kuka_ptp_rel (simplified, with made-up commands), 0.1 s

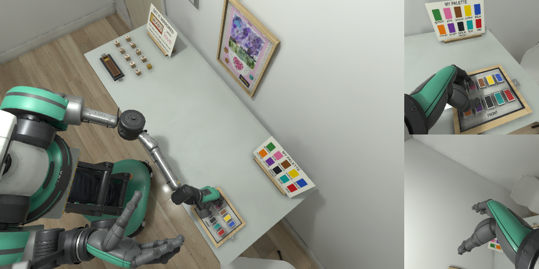R joints 60 -10 -6 127 -1 -88 101, 511 -98 560, 67 72 17, 75 -65 -13, 96, tips 15 -12 123, 21 106 124, 4 106 125, -13 107 122, -28 104 102. L joints 72 5 -76 60 28 -66 115, 667 -50 31, 26 -46 -85, -74 -66 13, 23, tips 15 -19 124, 17 -69 124, 7 -44 74, -10 -40 66, -22 -39 59. Torso joints 270. Base. Camera 585 -81 1004, 0 35 -94, 100 8 3

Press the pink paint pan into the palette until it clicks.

L: PTP_REL {A1 0.04, A2 0.00, A3 0.03, A4 0.07, A5 0.03, A6 -0.09, A7 0.00}
L: GRIP(27.5)
L: SET_index({index_x -0.2, index_y -1.0, index_z 0.0})
